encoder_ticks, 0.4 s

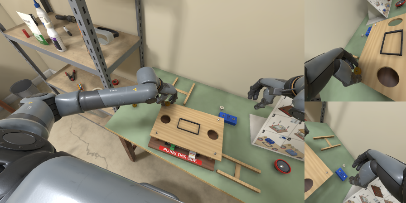R joints 46 90 -54 131 59 -55 52, 542 -238 1083, -2 -1 -100, 98 22 -2, 30, tips 17 24 123, 26 70 124, 6 70 125, -13 40 67. L joints 31 52 -52 115 44 -54 21, 536 91 935, -2 0 -100, -74 67 1, 29, tips 17 -24 123, 26 -70 125, 6 -70 125, -13 -40 67. Torso joints 746. Base. Camera 119 25 1493, 57 20 -80, 34 -94 0
2574,3067,1438,3534,2720,1426,2639,30,17,24,123,26,70,124,6,70,125,-13,40,67,2404,2645,1456,3358,2551,1432,2290,29,17,-24,123,26,-70,125,6,-70,125,-13,-40,67,746,0,0,2048

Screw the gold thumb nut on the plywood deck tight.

2573,3066,1437,3533,2717,1427,2640,30,17,24,123,26,69,124,6,70,125,-13,40,66,2326,2445,1461,3330,2123,1099,2830,30,17,-23,124,25,-70,124,6,-69,124,-13,-40,67,747,0,0,2048
